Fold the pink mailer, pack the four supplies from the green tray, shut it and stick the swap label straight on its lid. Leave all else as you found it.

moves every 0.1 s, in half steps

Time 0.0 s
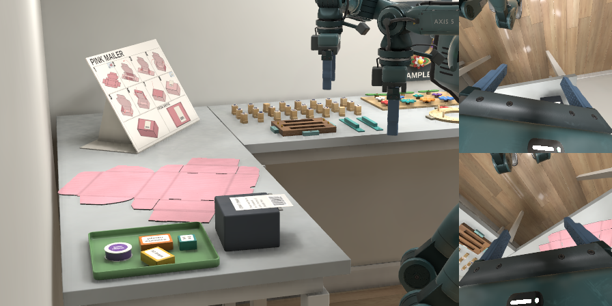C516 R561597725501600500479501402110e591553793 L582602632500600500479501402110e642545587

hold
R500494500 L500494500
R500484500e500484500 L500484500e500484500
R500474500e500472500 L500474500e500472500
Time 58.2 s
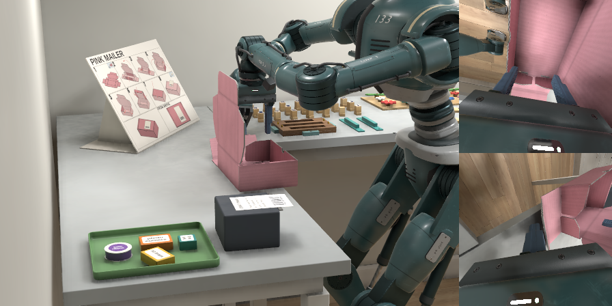C516 R507648763504574432519433428000e552581852 L513628721500600501403500475072e546584654

R490500498500504502500 L525522401498500498507
R466498492498508510500 L514550417
R449498488495512514500 L505578438
R443500487495516516500 L496590462
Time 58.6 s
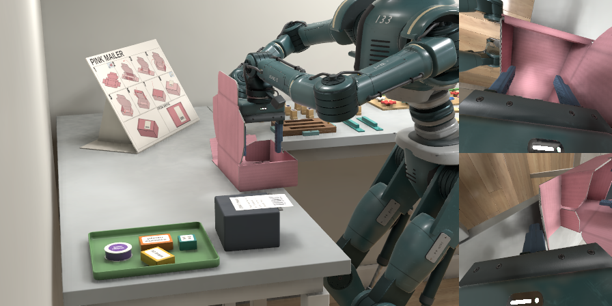C516 R502648762498573431519433428000e551583851 L517635704500600500403500475079e554589638

R445500487495516516500 L493584482
R445500487497514516500 L494568494
R457494480497512514500 L498546498
R484482465 L500520500
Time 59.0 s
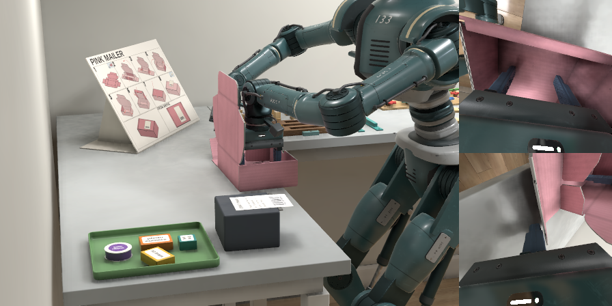C516 R490647758481569430519433428000e548585849 L516651700500600500403500475078e556594638

R504476454500502502510 L500516500
R510470452500500500506
R512468453500500500531
R512472451502500500500e475492483
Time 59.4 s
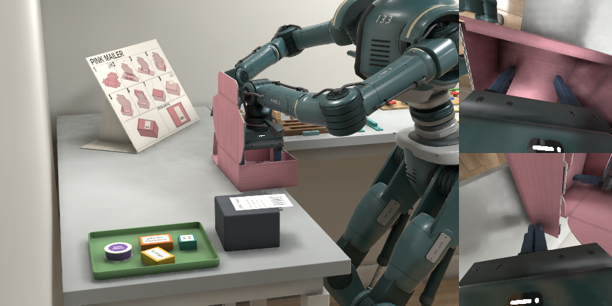C516 R492641749479569431519433428006e544585846 L516651700500600500403500475078e556594638

R512476447504500500531e469494477
R513482443e471506475
R515488443504500500516e469512469
R512492447514500503500
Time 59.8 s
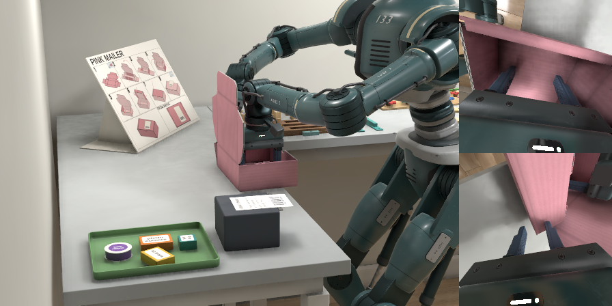C516 R494636737479571432520435426040e538585841 L516651700500600500403500475078e556595638

R510496454524500505500
R508502466532502509500
R505508478535502514500
R501510488535502514500
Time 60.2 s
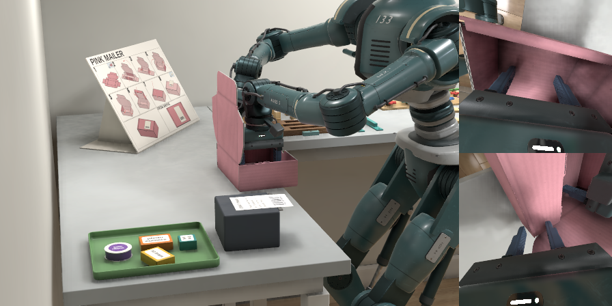C516 R497636730472581449523454414040e529586831 L516651700500600500403500475078e556595638

R498512494535502514500
R498514498535504514500
R498516500535502516497
R498518500535502516500e471494443
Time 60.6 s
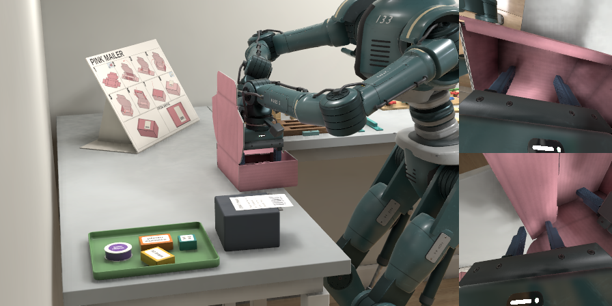C516 R497638729463588469525477406040e523586820 L516651700500600500403500475078e556595638

R498520502529502515500
R500528502515502513500
R498536506507500514494
R498538508505500518500
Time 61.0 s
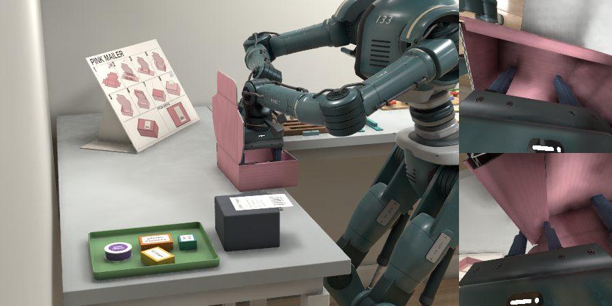C516 R496642729451586484525496403031e520587813 L516651700500600500403500475078e556595638

R498534506505500518500
R498520504501500516500
R498506504497500512487
R498500508498500508500
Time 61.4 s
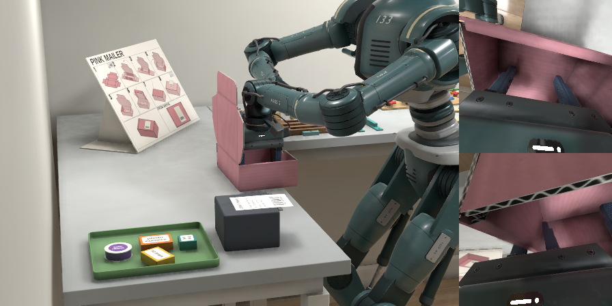C516 R496646730441579484526499403026e521591813 L516651700500600500403500475078e556595638

R495500512500500506490
R495500514502500504490
R495500512502502502490
hold
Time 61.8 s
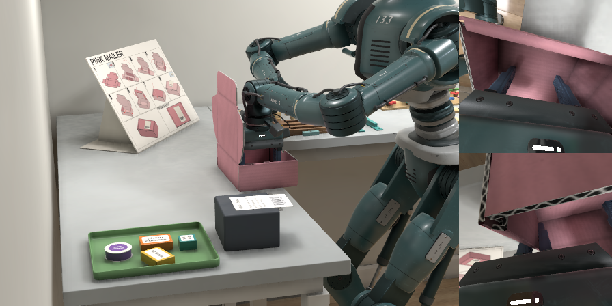C516 R496646732438577483526499403010e522591815 L516651701500600500403500475078e556595638

R498502504502500500497
R498502504502500500495
R498502502502500500495
hold
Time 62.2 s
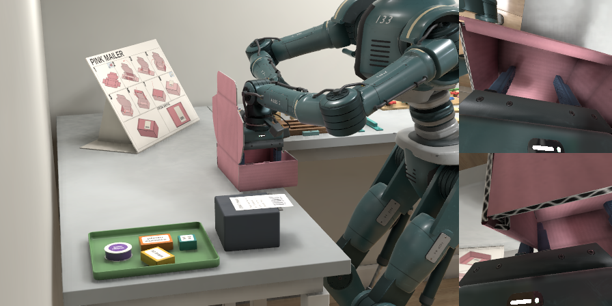C516 R496646732438577483526500403008e522591815 L516651701500600500403500475078e556595638

hold
R498514502500500500508
R498526502
R498538502e502510494
R498548500
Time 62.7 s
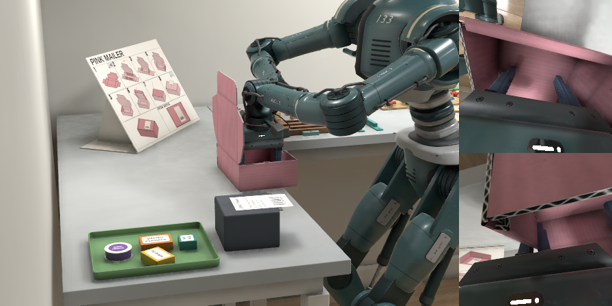C516 R496646732438576483526500403009e522591815 L516651701500600500403500475078e556594638

R498548500
R498542500502500498516
hold
hold
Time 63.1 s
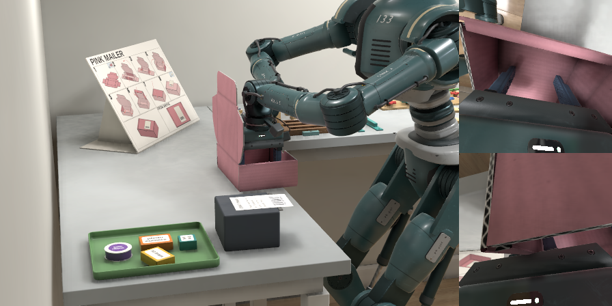C516 R496648732439578484526500403026e522591814 L516651701500600500403500475078e556595638

hold
R494528502
R492530506512502509500
R489534512524502511500
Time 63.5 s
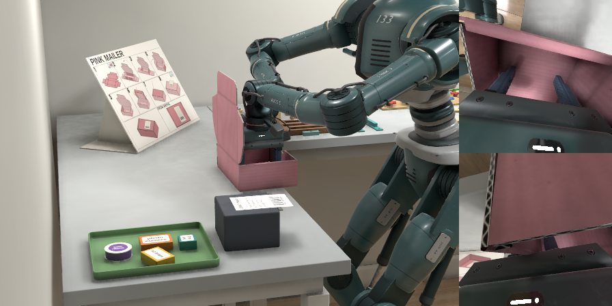C516 R496649732440578484526501403026e522591813 L516651701500600500403500475078e556595638

R492534508520500511503
R492534504
hold
hold
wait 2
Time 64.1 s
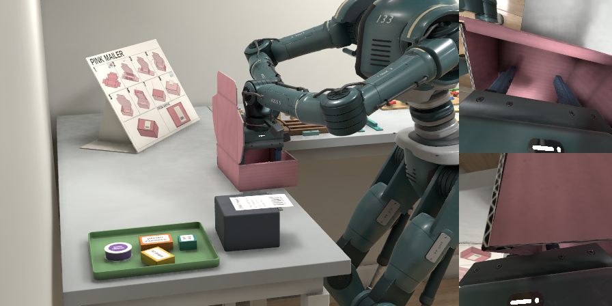C516 R496649733438578492527511404029e521591811 L516651701500600500403500475078e556595638

R494514496488502503500 L502468500500496500500
R494496492476502501480 L502424500500488500500
R492492494482502505500 L502398502500472502500
R496496496492502508500 L508406500500458500496e490458494
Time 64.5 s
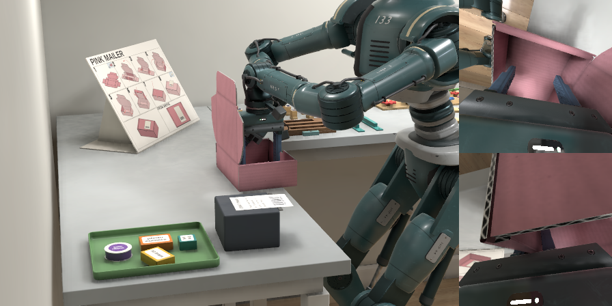C516 R496648733439578484526501403015e522591815 L516638701500600500406500465079e555590636

L511424486500452500500
R496500498 L509440472500450500494e505464476
R474502491 L510456456500448500500e516464463
R453502486500500500497 L509466442500448500500e524458453
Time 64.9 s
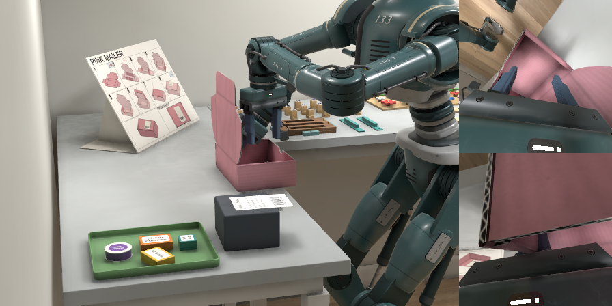C516 R494648732438577484525500403009e522591814 L518624695500600500425500434072e556582631

R441502483500502500507 L509470434500448500500e532466449
R441502483 L509474432500450500496e534478456
R443502483 L505480432500450500500
R449502484 L499488432500450500497
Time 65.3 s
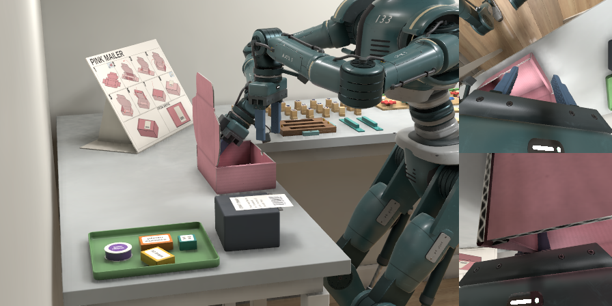C516 R482648728438577484525500403009e520590810 L520618681500600500455500410068e564576621

R466502490 L489502431500450498500
R486500495e494492492 L481512429500448498500
R498500500500502502500 L479516429500448500500
L479518431498450500495
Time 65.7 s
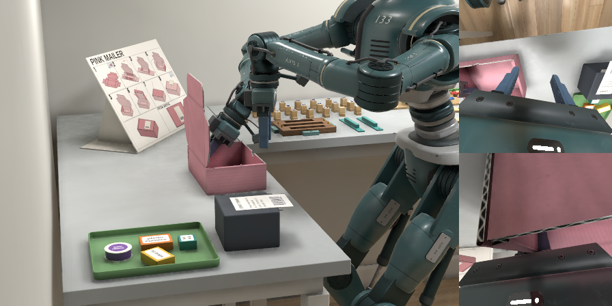C516 R477648726438577484524500403009e519589808 L517619666500600501492501400065e571577615

R500502500 L479520431498450500500
L479518435500452500500
L486510457500470500500
hold
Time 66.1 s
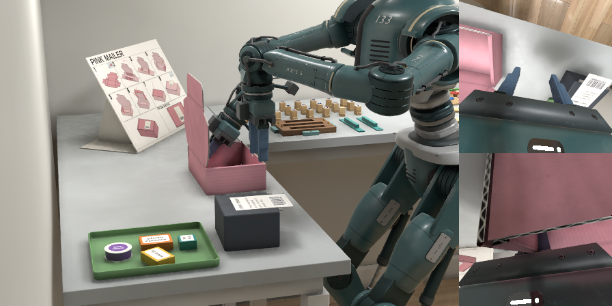C516 R477648726438577484524500403009e519589808 L513622654501600500523500403060e575578612

hold
hold
L500502500
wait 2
L500502500
hold
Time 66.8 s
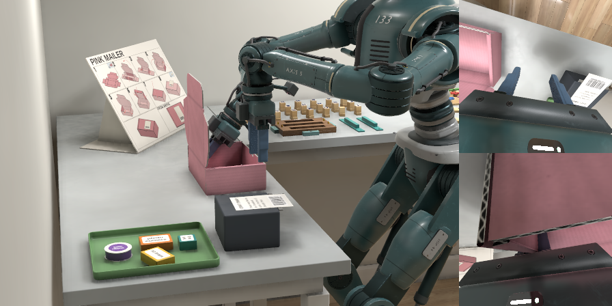C516 R477648726438577484524500403009e519589808 L513623653501600500524500403060e575578612

hold
hold
B502502500
B510507500
L500502500 B522515500
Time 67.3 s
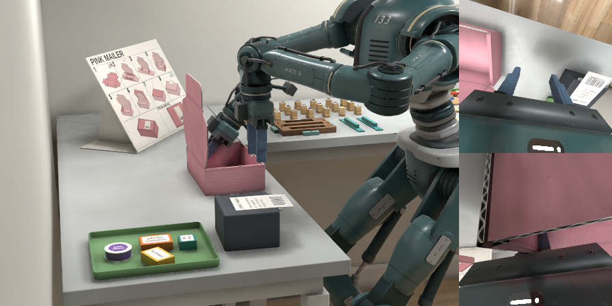C516 R476648725438577484524499403009e518589807 L512622652500600500524500403060e574578611

B534522500
B542527500
B548531500
B550533500
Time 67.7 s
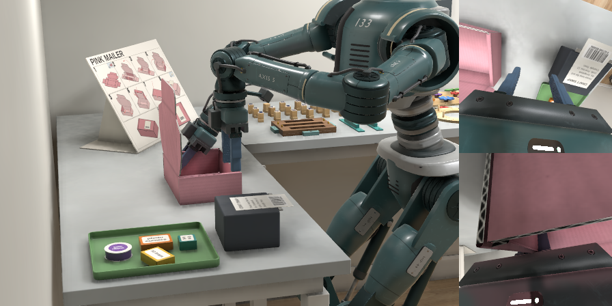C516 R460648708438577484524500403009e504589792 L496623635501600500524500403060e560578596

B549532500
B545530500
B539526500
B531520500
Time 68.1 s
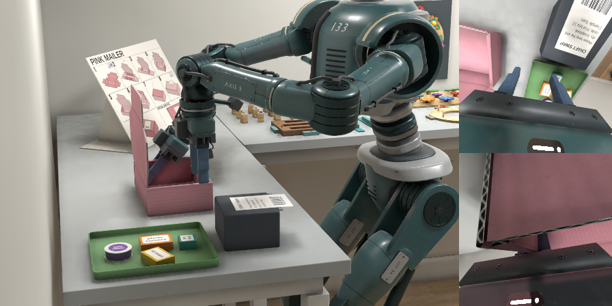C516 R446648693438577484524500403009e488589774 L482623620501600500524500403060e544578578

B521513500
hold
hold
hold
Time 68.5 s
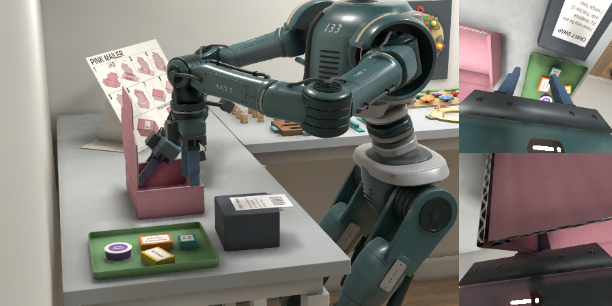C516 R442648688438577484524500403009e484589770 L478623615501600500524500403060e540578574

hold
hold
hold
R500500500500500500521 L491504480500516502500
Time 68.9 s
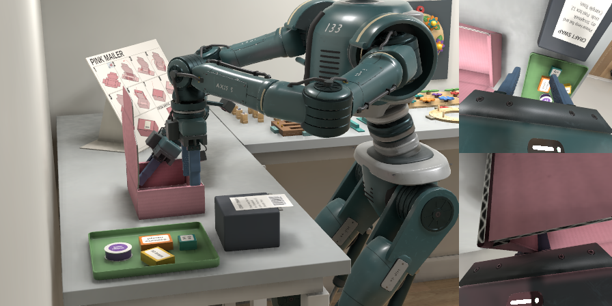C516 R442648688438577484524500403009e484589770 L478623615500600500523500403060e540578574

R504494500 L484508457502532504500
R526468505 L480512447504538506500
R549436512 L480510449504538506500
R563420517500498500500 L480510449502538506500
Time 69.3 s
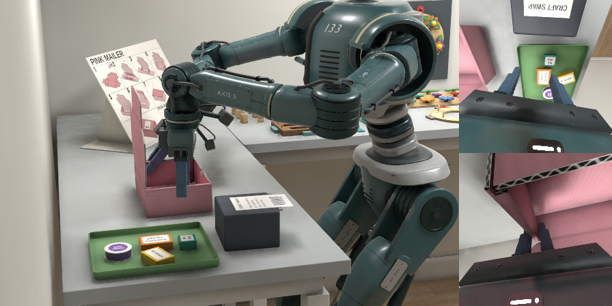C516 R449639690438577484524500403021e484587772 L474625604496600503495502400060e543579572

R561420519502492498515e501458530 L480510449502540506500
R541434520504478496500 L480510449502540506500
R521446521506464494500 L480510449502538506500
R505460522508456494500 L480510449502538506500
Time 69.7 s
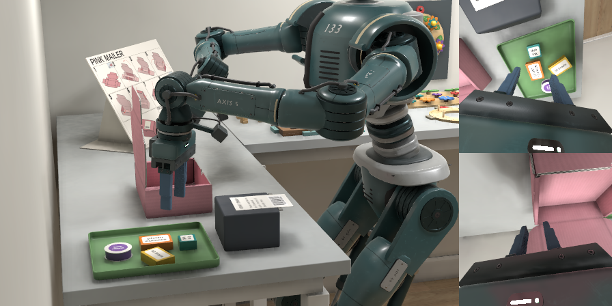C516 R457626694442578477539502408031e486578782 L470627594494600505470503405060e545579571

R497468520508454494503 L480512451502538506500
R495472520508454494500 L480512449502540506500
R493474520508454494500 L482512453502540506500
R493476520510454494500 L484516457502540506500
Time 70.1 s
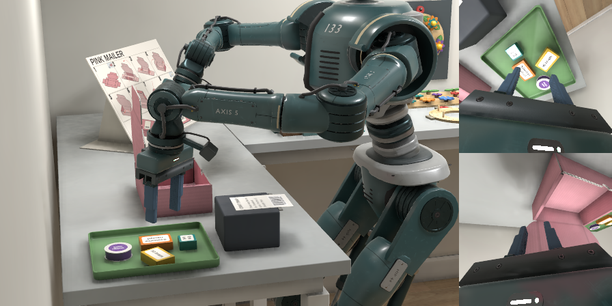C516 R456620698456582465567504426034e491572792 L466630584491599509444503417060e545580571

R493476520510454494503 L486524465502538506500
R491476520508452494500e513474519 L489536477502538508500
R489476520508452494500 L494542490502536506500
R489476520508454494500 L500530496500524504500
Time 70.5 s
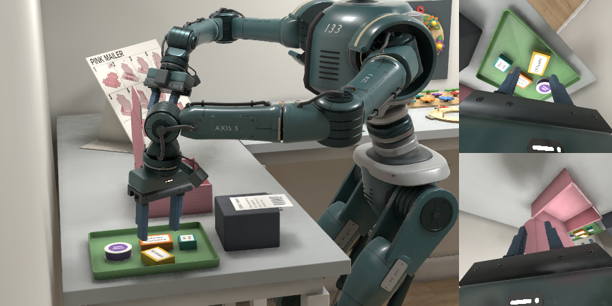C516 R454615703473586457588505454037e495567797 L464637578490599514423501436060e545582572

R489478518510454494504
R487478517510454494500
R487478517508454494500
R485476517508454494500
